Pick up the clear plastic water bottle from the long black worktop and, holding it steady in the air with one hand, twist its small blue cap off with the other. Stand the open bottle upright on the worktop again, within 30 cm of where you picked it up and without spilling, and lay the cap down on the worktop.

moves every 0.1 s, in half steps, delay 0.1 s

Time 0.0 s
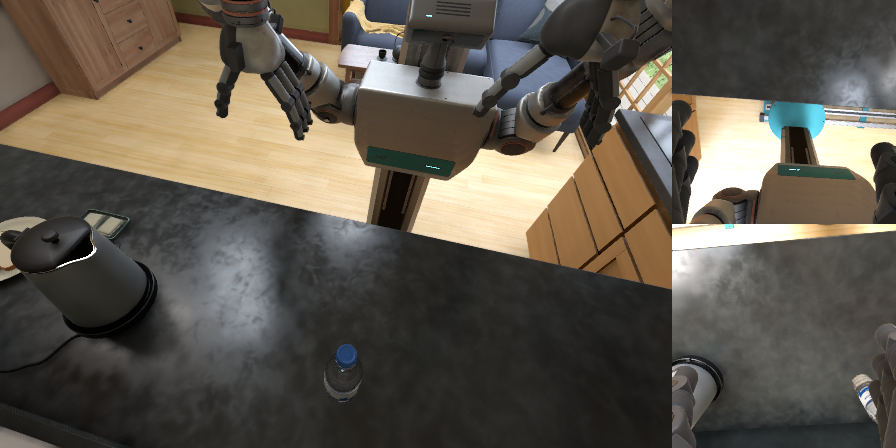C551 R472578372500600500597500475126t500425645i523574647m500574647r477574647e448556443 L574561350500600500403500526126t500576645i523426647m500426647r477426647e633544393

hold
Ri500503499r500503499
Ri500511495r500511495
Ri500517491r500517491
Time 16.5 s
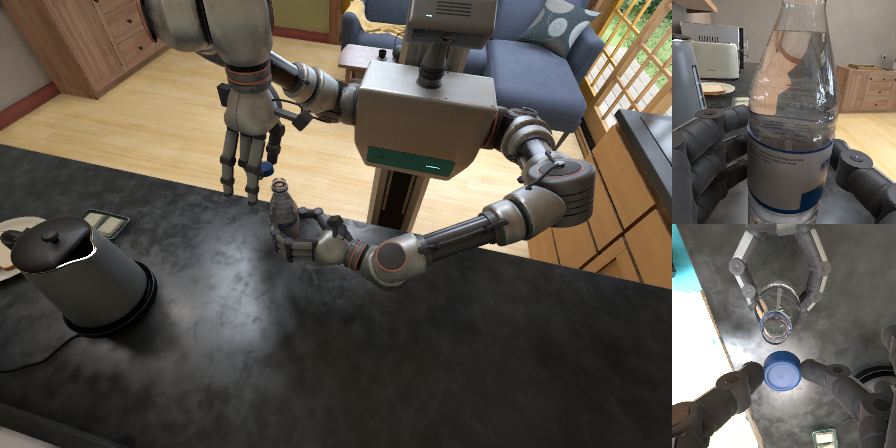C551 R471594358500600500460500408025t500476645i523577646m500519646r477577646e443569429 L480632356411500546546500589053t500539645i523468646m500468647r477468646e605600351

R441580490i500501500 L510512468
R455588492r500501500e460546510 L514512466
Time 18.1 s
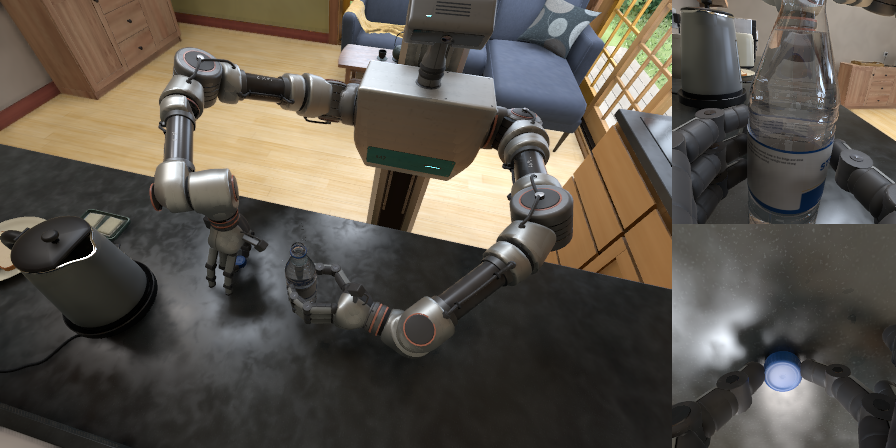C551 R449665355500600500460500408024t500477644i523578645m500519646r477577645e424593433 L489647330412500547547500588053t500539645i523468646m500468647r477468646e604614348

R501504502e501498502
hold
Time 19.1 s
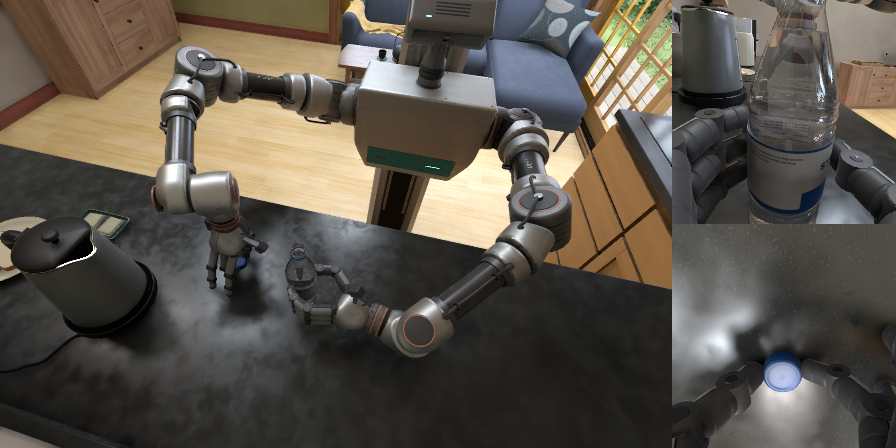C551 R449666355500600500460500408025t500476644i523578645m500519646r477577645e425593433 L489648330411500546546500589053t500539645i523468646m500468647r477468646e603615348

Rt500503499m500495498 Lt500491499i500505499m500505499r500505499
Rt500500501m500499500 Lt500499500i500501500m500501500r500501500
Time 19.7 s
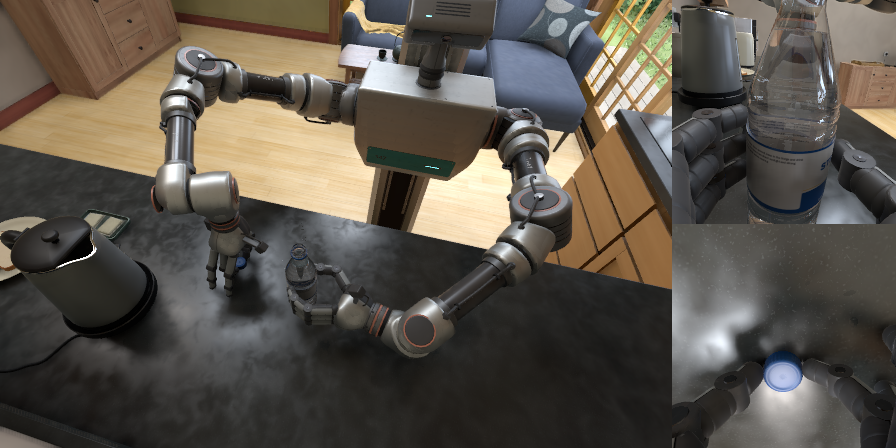C551 R449666355500600500460500408028t500475645i523578645m500521646r477577645e425593433 L490648330411500547547500589058t500542645i523466647m500466647r477466647e604615348

R500488500t500489500i500510495m500511500r500511495 L512500494t500508500i500489500m500489500r500489500
R500472500t500486500i500514492m500515500r500514492 L523500488t500515500i500484500m500484500r500484500
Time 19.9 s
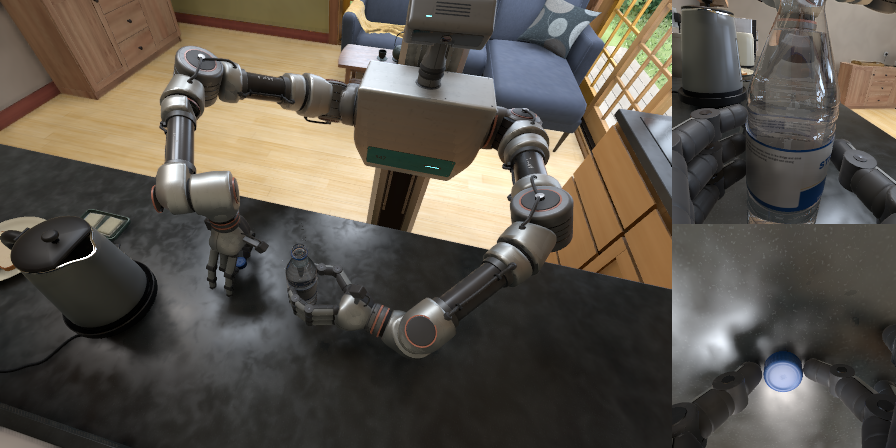C551 R449665355500600500460500408032t500473645i523578645m500523646r477577645e425593433 L490648330411500547547500589060t500543645i523465647m500465647r477465647e604615348

R498450501t500490500i500514492m500512500r500514492 L541496479t500518500i500481500m500481500r500481500
R495430503t500495500i500513491m500506500r500513491 L557490471t500511500
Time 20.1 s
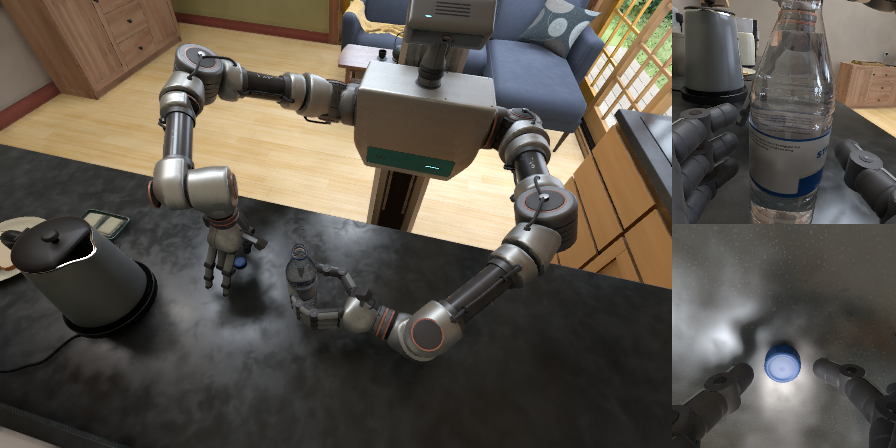C551 R449662355500600500460500408048t500466645i523587640m500532646r477587640e425592433 L493648328411500546546500589078t500550645i523455647m500455647r477455647e606615348

R490414507i500510493r500513491 L567480465t500504500
R485410510i500508494r500509493 L569472464
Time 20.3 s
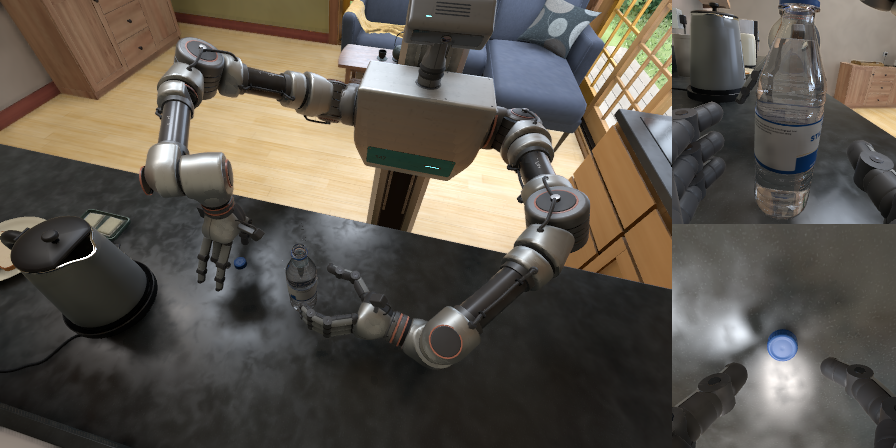C551 R448653355500600500460500408054t500463645i523593636m500535646r477594636e426589435 L500646324411500546546500589094t500558645i523447647m500446647r477446647e610614347

R483426511i500505496r500506495 L557470471
R487450509i500504497 L539476480
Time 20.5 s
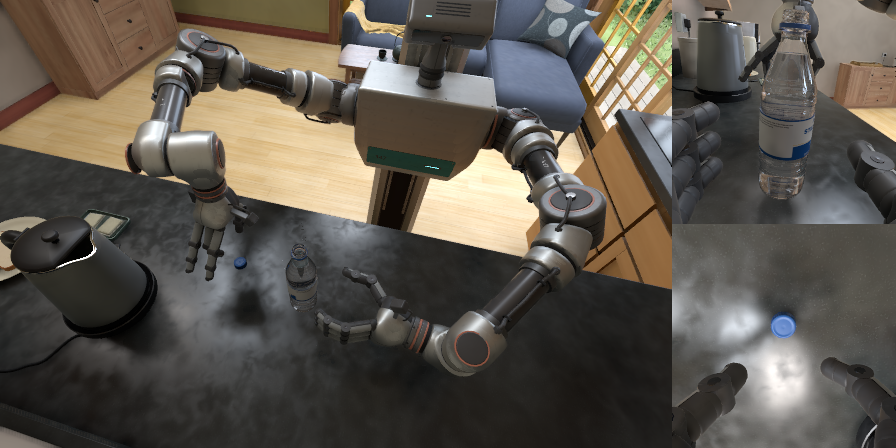C551 R446643356500600500460500408054t500463645i523598632m500535646r477600631e426585437 L508643321411500546546500589094t500557645i523445647m500445647r477445647e616612346

R491474505i500503498 L519488488
hold
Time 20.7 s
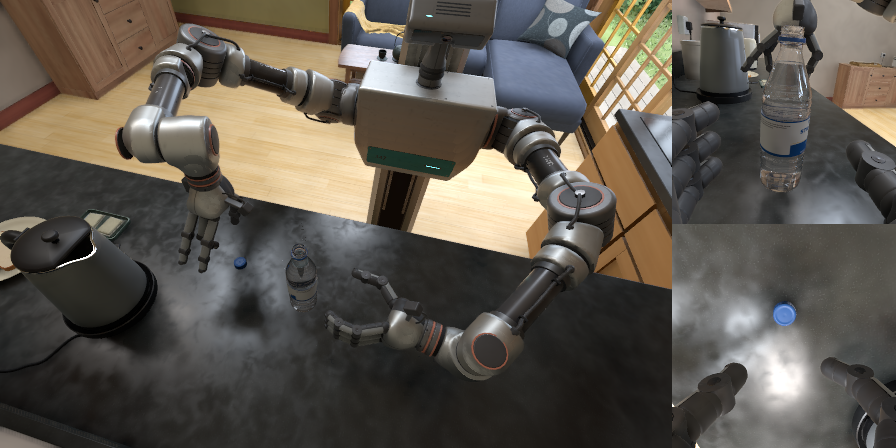C551 R445639357500600500460500408054t500463645i523600631m500535646r477602630e427583439 L511640319411500546546500589094t500557645i523445647m500445647r477445647e619610346

Ri500501499
L498500501
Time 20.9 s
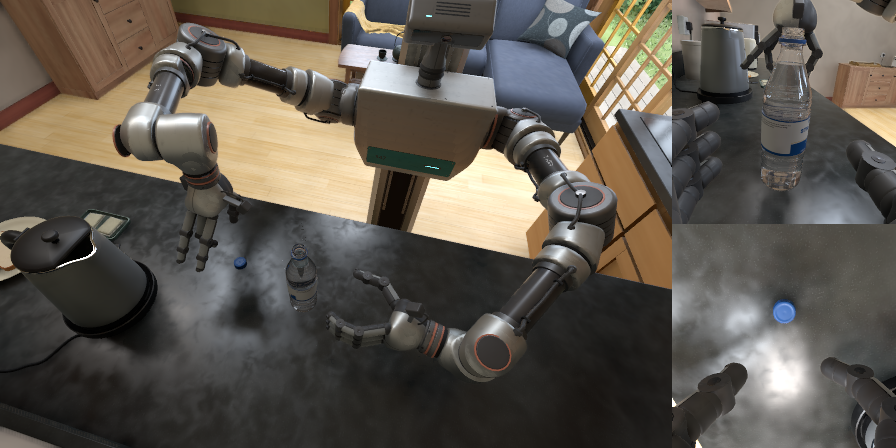C551 R445638357500600500460500408054t500463645i523602630m500535646r477602630e427583439 L512640319411500546546500589094t500557645i523445647m500445647r477445647e619610346

hold
hold
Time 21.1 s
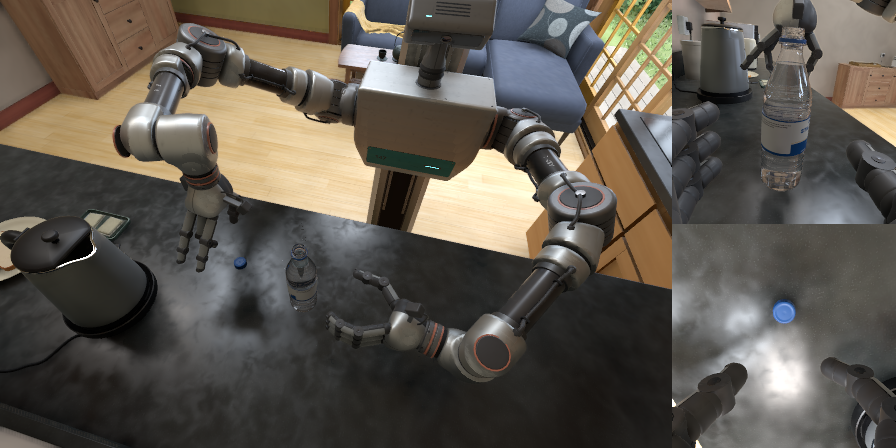C551 R445638357500600500460500408054t500463645i523602630m500535646r477602630e427583439 L511640319411500546546500589094t500557645i523445647m500445647r477445647e619610346

hold
L500500500
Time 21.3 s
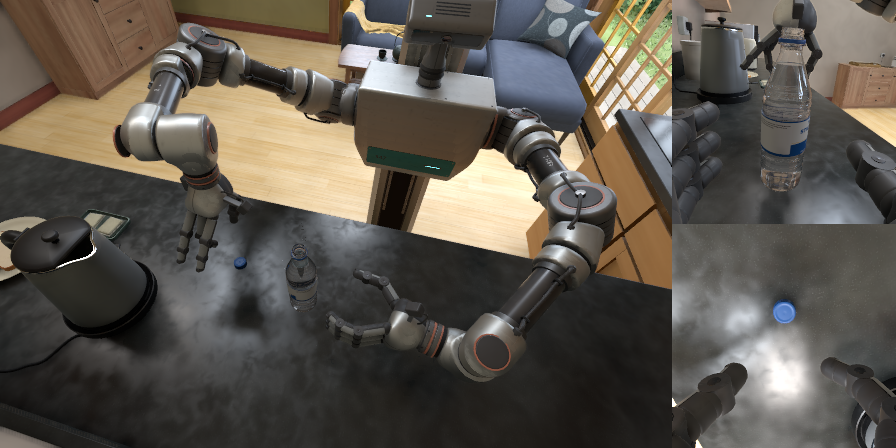C551 R445638357500600500460500408054t500463645i523602629m500535646r477602630e427583439 L511640319411500546546500589094t500557645i523445647m500445647r477445647e619610346

hold
hold
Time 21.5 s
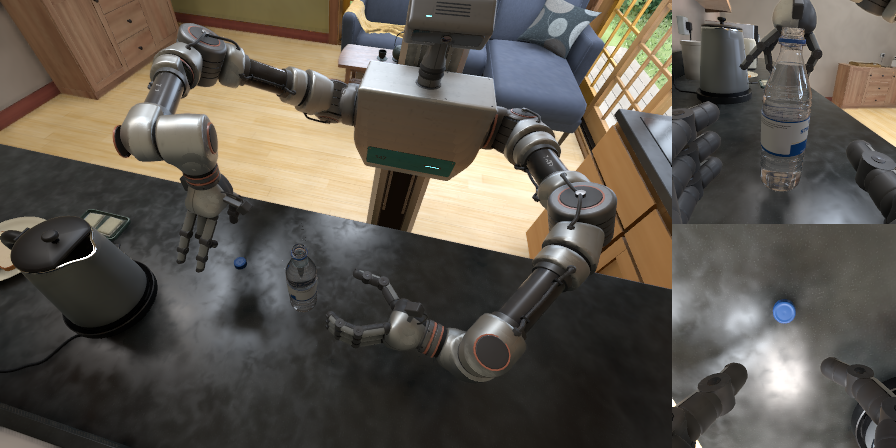C551 R445638357500600500460500408054t500463645i523602629m500535646r477602630e427583439 L511640319411500547547500589094t500557645i523445647m500445647r477445647e619610346

hold
hold
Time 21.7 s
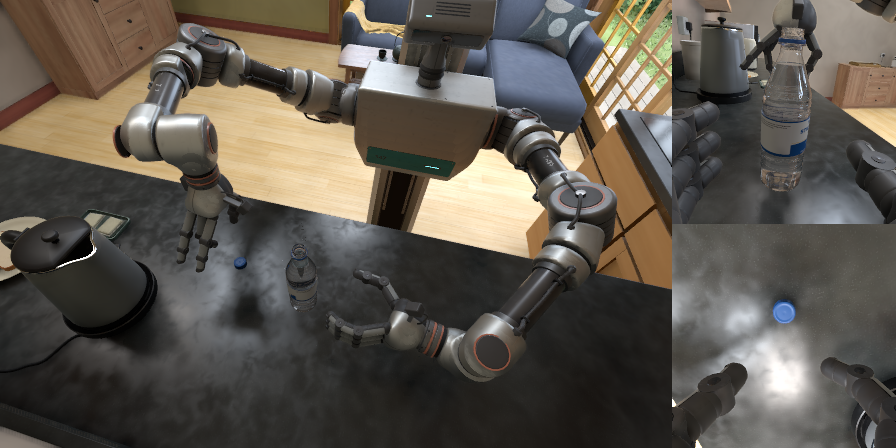C551 R445638357500600500460500408054t500463645i523602629m500535646r477602630e427583439 L511640319411500546546500589094t500557645i523445647m500445647r477445647e619610346

done
